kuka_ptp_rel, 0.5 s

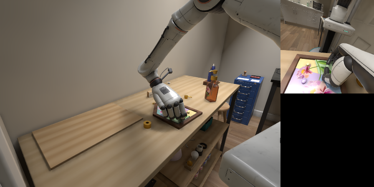R joints -7 55 81 -149 -109 57, 514 0 9, -13 -31 -94, -99 14 9, 2, tips 24 48 154, 26 80 157, 9 63 96, -14 59 85, -30 57 77. Torso joints 525. Base. Camera 48 454 387, 83 -43 -36, -47 -88 -1

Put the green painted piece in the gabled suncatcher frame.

PTP_REL {A1 -1.01, A2 -2.42, A3 4.45, A4 -4.40, A5 7.47, A6 -0.80}
GRIP(0.0)
